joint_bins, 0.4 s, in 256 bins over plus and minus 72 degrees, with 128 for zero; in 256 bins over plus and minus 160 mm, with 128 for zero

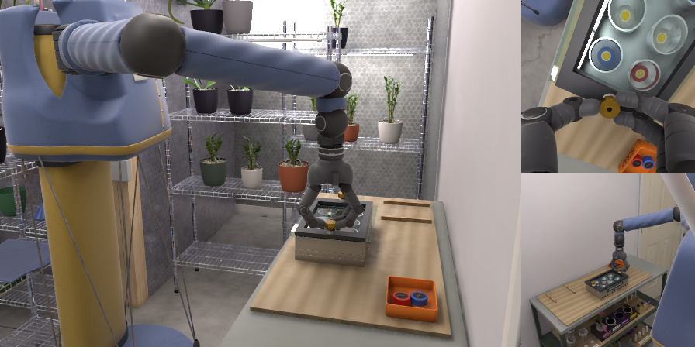R joints 93 49 -104 97 -78 0 118, 784 -356 106, 0 0 -100, 94 33 0, 18, tips 0 -22 158, 15 19 159, -15 19 159. Torso joints 758. Base. Camera 871 -1510 551, -21 94 -26, 98 22 -1

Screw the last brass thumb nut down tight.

126 128 131 127 126 127 166 5 128 128 128 128 128 128 128 128 128 130 128 128 128
